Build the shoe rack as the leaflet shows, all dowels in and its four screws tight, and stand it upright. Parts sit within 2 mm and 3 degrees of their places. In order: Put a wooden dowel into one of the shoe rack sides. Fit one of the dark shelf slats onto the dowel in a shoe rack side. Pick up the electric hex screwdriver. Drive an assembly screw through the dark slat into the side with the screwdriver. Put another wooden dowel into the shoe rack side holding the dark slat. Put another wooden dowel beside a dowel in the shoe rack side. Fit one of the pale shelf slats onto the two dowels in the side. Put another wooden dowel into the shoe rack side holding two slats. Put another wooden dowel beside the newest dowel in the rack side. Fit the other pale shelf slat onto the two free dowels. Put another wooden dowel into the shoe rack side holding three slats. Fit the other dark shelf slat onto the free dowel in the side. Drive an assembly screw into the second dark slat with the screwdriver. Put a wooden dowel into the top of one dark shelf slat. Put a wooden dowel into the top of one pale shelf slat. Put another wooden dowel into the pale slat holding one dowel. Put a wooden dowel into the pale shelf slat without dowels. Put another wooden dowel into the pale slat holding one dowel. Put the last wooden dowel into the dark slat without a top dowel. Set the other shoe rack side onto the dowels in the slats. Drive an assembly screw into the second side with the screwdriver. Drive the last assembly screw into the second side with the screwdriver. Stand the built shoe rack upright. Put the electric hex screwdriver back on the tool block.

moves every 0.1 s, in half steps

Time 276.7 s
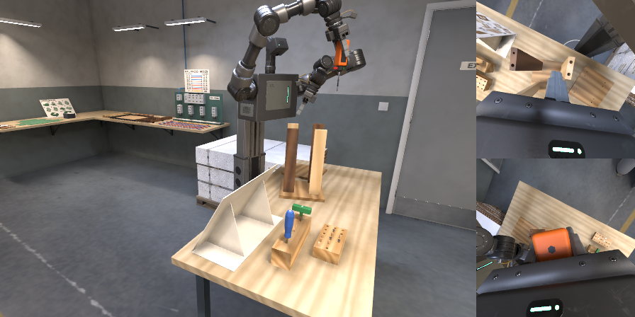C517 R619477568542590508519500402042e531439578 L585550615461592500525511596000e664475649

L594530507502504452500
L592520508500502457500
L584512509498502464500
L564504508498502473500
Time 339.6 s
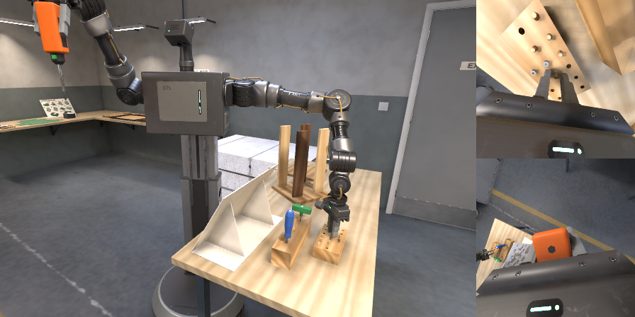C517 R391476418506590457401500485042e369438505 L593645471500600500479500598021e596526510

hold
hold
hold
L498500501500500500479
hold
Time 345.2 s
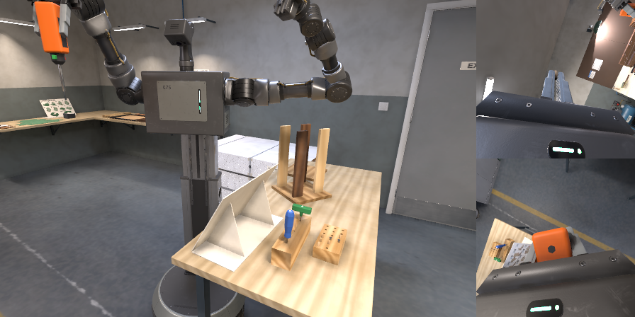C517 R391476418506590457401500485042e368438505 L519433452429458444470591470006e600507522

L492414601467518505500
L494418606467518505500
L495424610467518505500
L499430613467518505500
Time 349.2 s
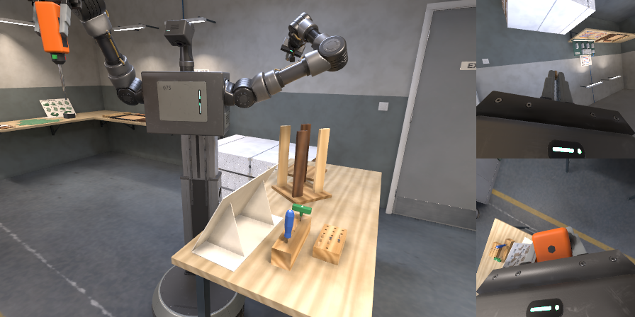C517 R391476418506590457401500485042e368438505 L567476633495543590408464513006e592478522

hold
hold
hold
hold
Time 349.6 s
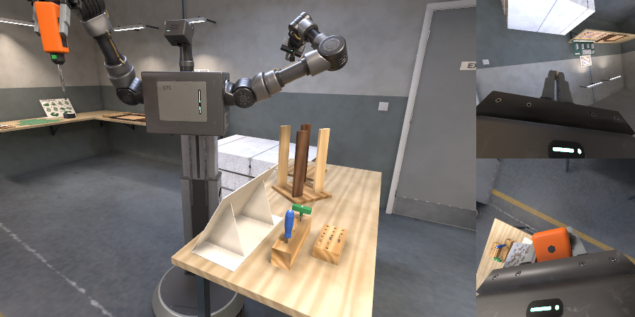C517 R391476418506590457401500485042e368438505 L567476633495543590408464513006e592477522

L499500503
L499500503
hold
hold
hold
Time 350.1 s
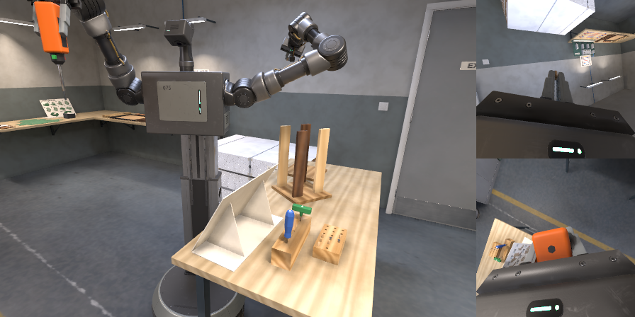C517 R391476418506590457401500485042e368438505 L567476633495543590408464513006e592477522

L516548498486508503500
L531598492470514506500
L539624484462518507500
L538624476460518508500e496492500
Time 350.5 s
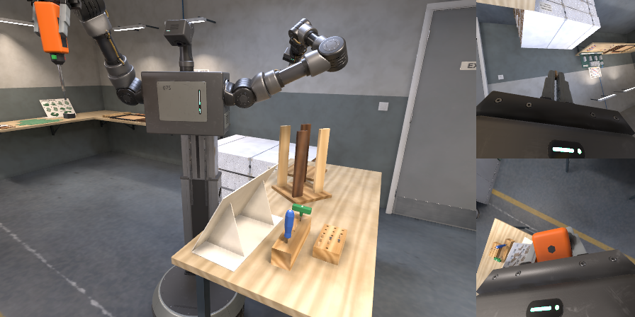C517 R391476418506590457401500485042e368438505 L573494630501559580411464528006e592478523

L535622464458518509500e495492498
L533618454458516509500e490484491
L528614443460516508500e492488490
L527612435460516508500e491486489
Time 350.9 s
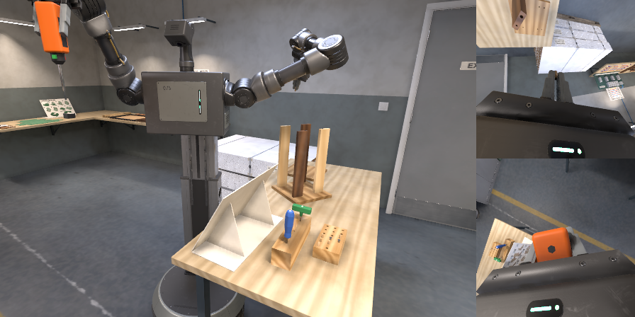C517 R391476418506590457401500485042e369438505 L579515623505577563417468545006e591476521

L524606426458516509500e488482487
L523600419458516509500
L517594411460514508500e487482488
L514588403460514508500e483476485
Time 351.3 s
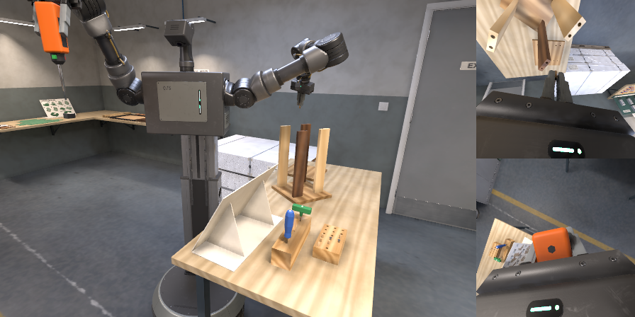C517 R391476418506590457401500485042e369438505 L583537604505593536425479562006e589474519

L511576396460512508500
L509568395460512508500
L505556403464510506500e480470493
L502544415469508504500e477464496
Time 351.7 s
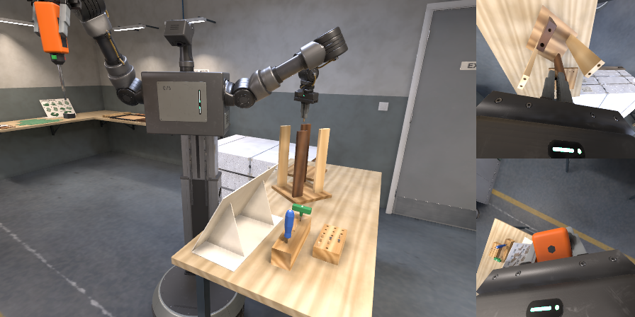C517 R391476418506590457401500485042e369438505 L585550584502599512431493572006e586470516

L499528434476506504500
L498518453482504503500
L500512470488502503500
L501508482
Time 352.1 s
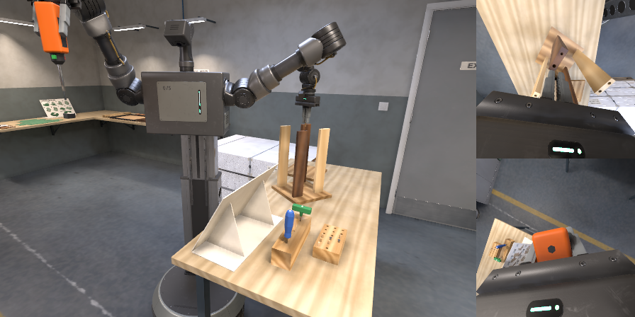C517 R391476418506590457401500485042e369438505 L584554575500600501432500574006e584467515

L501504491
hold
hold
hold
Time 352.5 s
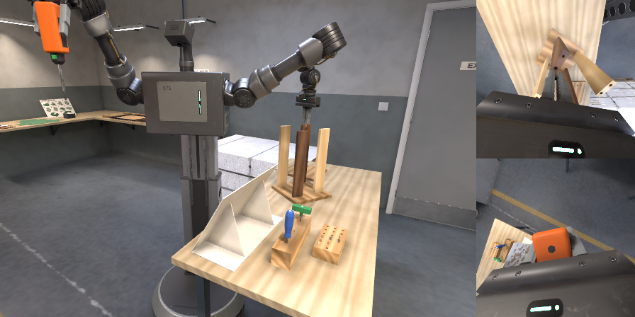C517 R391476418506590457401500485042e369438505 L585554574500600500432500574006e584467515

hold
hold
L501506502498500501500
L500512500
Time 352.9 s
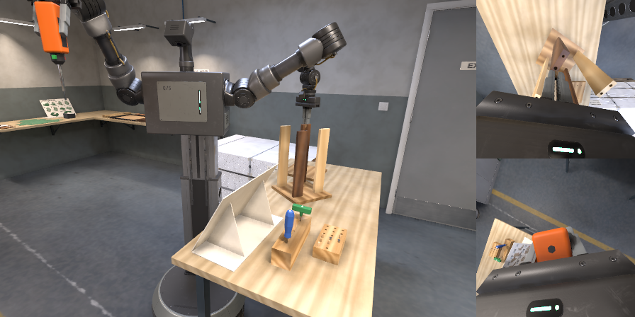C517 R391476418506590457401500485042e369438505 L584555574500600500432500574006e584467515

L498514501
L499512503499500498500
L499514503
L498516501
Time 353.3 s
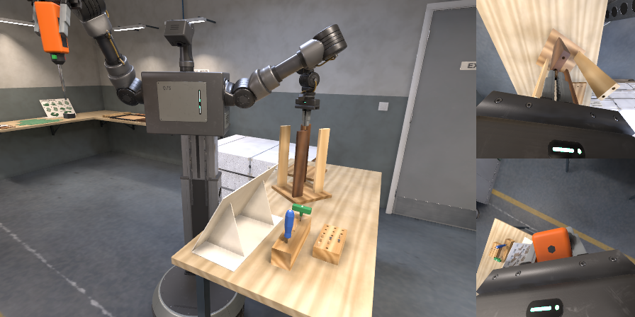C517 R391476418506590457401500485042e369438505 L584558574500600499432501574006e585468516

L500514500
L500510500
L500508500
hold
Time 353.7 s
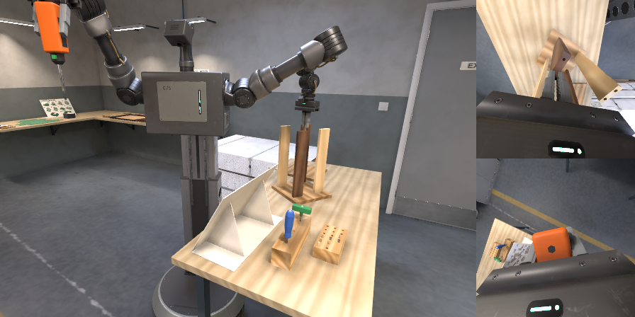C517 R391476418506590457401500485042e369438505 L584560574501600500432501574006e586470517

hold
L501504502
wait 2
L501510502
L501514502
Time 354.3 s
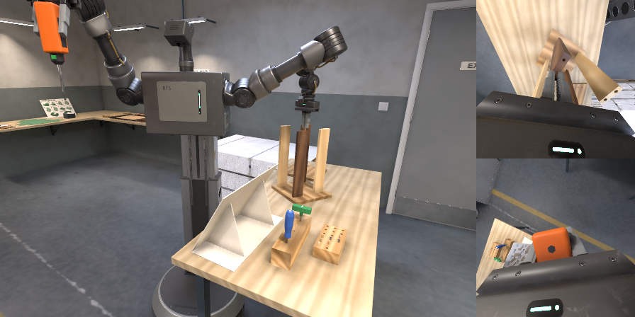C517 R391476418506590457401500485042e369438505 L584560574500600499432501574006e586470517

L501510502
L501504502500500500510
L501502502500500500509
hold
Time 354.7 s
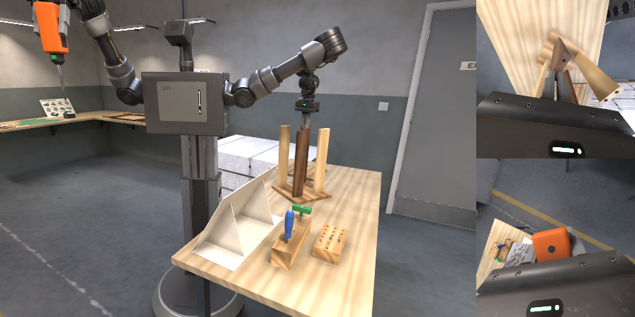C517 R391476418506590457401500485042e369438505 L584560574501600500433501574006e586470517

hold
L501498502
L501490502
L498484501
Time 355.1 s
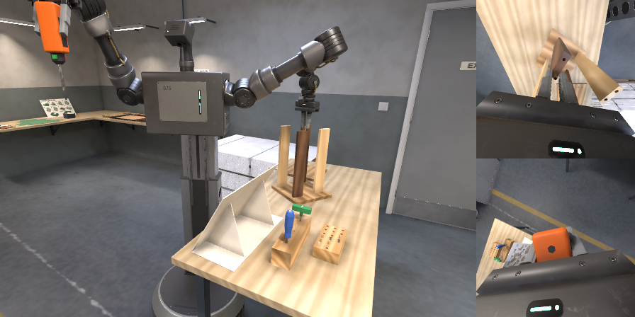C517 R391476418506590457401500485042e369438505 L584560574500600499432501574015e586470517

L498484501
L500488500
L501490502
L501488502
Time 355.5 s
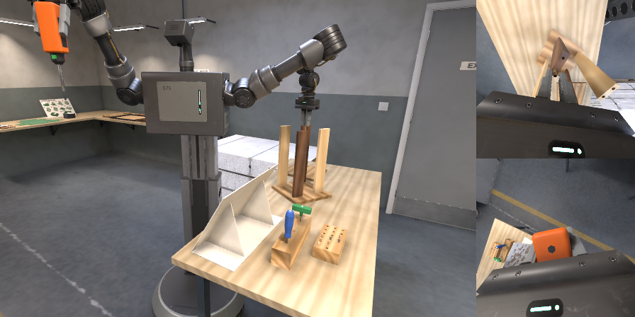C517 R391476418506590457401500485042e369438505 L584557574500600500432501574015e585468516

hold
hold
hold
L500500500500500500485
hold
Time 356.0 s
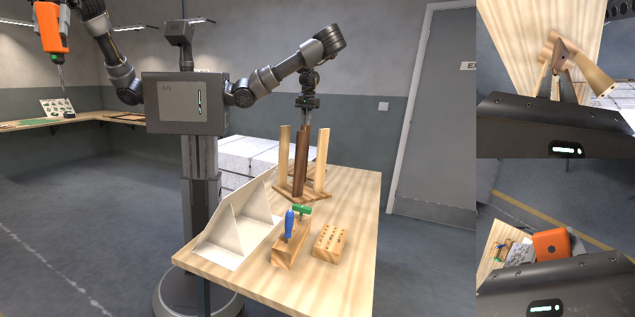C517 R391476418506590457401500485042e369438505 L584556574501600500433501574014e585468516

hold
hold
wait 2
L499504503
L499514503
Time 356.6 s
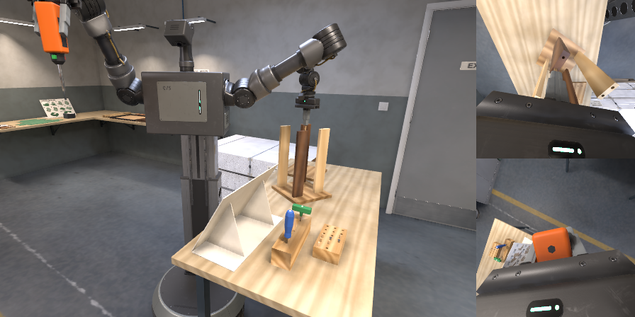C517 R391476418506590457401500485042e369438505 L584557574501600500433501574000e585468516

L501524502
L500528500
L502536499
L502542499499500503500
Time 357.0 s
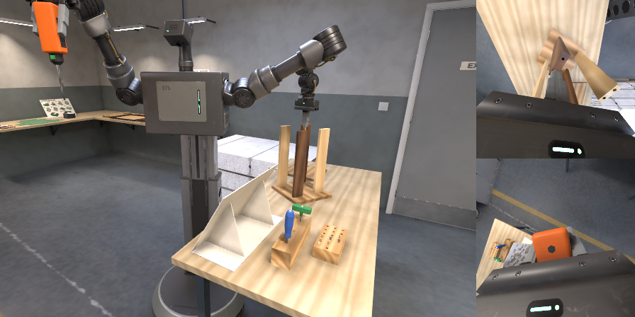C517 R390476418507590457401500485042e368438505 L584559574502600500433501574000e586470517

L502540499
hold
hold
hold
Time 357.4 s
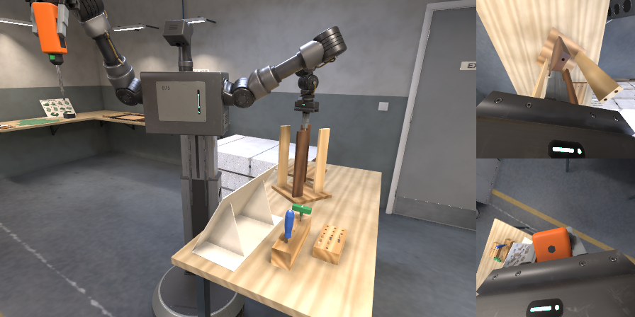C517 R390477418507590457401500485042e368438505 L584560575502600500433501574000e587471517

L501524497
L502514499
L504498498
L504482498
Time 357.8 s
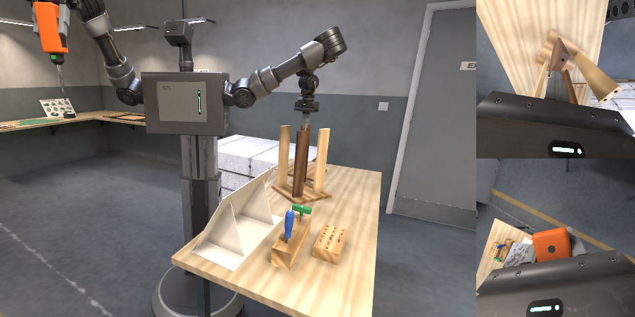C517 R391476418506590457401500485042e369439505 L584560574500600499433501574000e586470517

L504472498
L498468501
L496472502
L496478502
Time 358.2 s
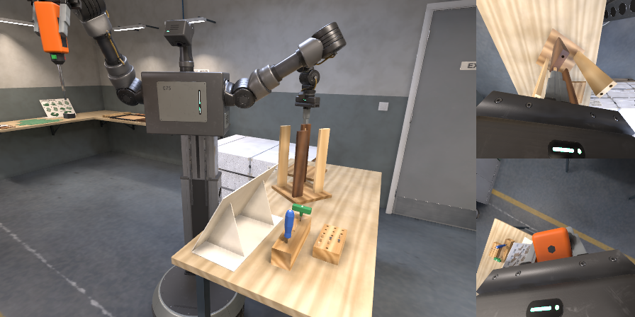C517 R390476418506590457401500485042e369438505 L584554574500600500433500574000e584467516

hold
hold
hold
hold
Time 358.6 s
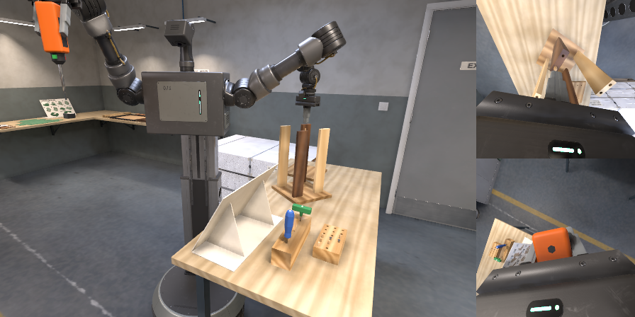C517 R391476418506590457401500485042e369438505 L585554574500600499433500574000e583466515

hold
hold
hold
L498498501
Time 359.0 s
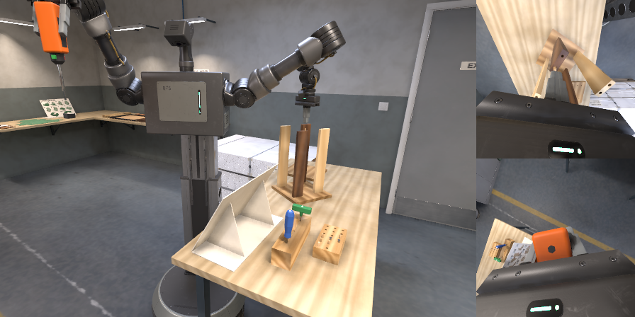C517 R391476418506590457401500485042e369438505 L584554574500600499433501574000e583466515

hold
L500500500
hold
hold
hold
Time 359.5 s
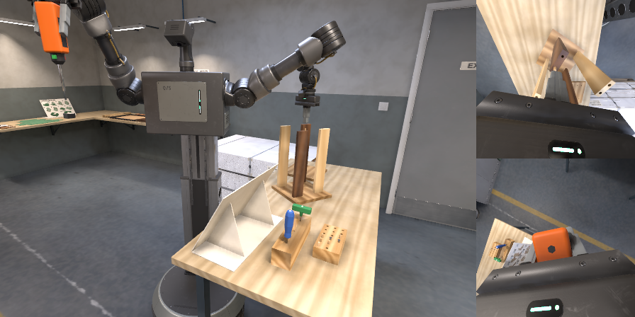C517 R391476418506590457401500485042e369438505 L584553574500600499433500574000e583466515

B500500496
B500500484
B500500467
R494498500 L497498497 B500500451
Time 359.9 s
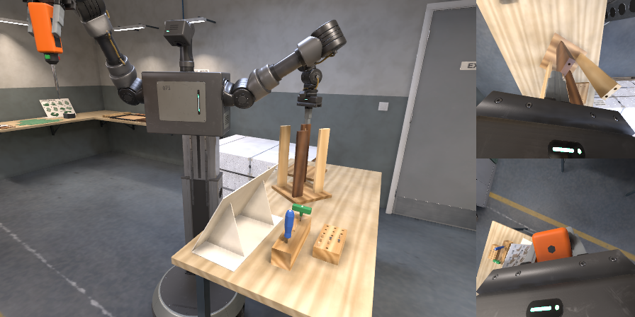C517 R385476421504590457401500490042e366438508 L585554568500600499436500577000e581466509

B500500439
R490500502 B500500432
B500500432
L501500502 B500500438
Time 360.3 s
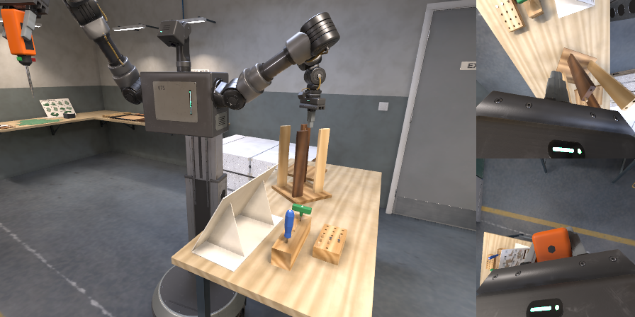C517 R353477437495590457401500511042e356438524 L580553538500600500454500589000e567466484

B500500445
B500500458
B500500475
R504498500 L501502502 B498500491
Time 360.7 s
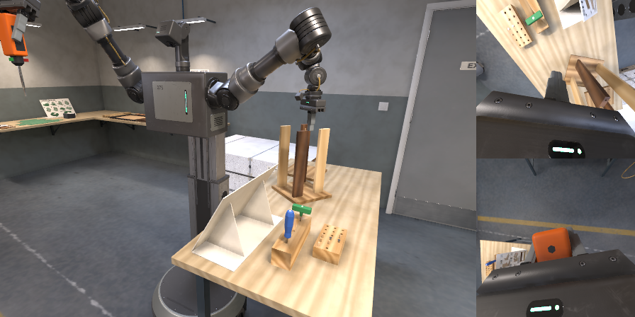C517 R340476448491590457402500522042e351438536 L577553524500600500463500593000e555466469

R506498498 L502502504 B491500499
R507496501 B479500500
B467500498
B456500497
